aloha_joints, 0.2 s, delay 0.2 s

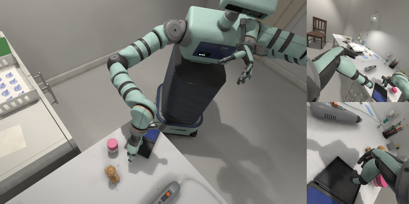R joints 70 65 -37 89 83 -99 85, 662 -333 23, -13 5 -99, 93 -35 -14, 14, tips 14 21 91, 15 58 92, 5 36 63. L joints 132 48 -63 139 100 -129 -139, 444 -41 316, 51 -75 -42, -83 -55 -3, 81, tips 13 10 103, 18 -89 104, 3 -89 105. Torso joints 90. Camera 909 -334 719, -58 7 -81, -6 99 13
[2.301, 0.829, -1.107, 2.429, 1.744, -2.259, -2.431, 1.00, 0.013, 0.010, 0.103, 0.018, -0.089, 0.104, 0.003, -0.089, 0.105, 1.217, 1.133, -0.645, 1.558, 1.457, -1.735, 1.481, 0.17, 0.014, 0.021, 0.091, 0.015, 0.058, 0.092, 0.005, 0.036, 0.063, 0.090]

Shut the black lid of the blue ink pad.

[2.301, 0.829, -1.107, 2.429, 1.744, -2.259, -2.431, 1.00, 0.013, 0.010, 0.103, 0.018, -0.089, 0.104, 0.003, -0.089, 0.105, 1.202, 1.124, -0.647, 1.551, 1.436, -1.709, 1.462, 0.17, 0.014, 0.021, 0.091, 0.015, 0.058, 0.092, 0.006, 0.037, 0.062, 0.090]
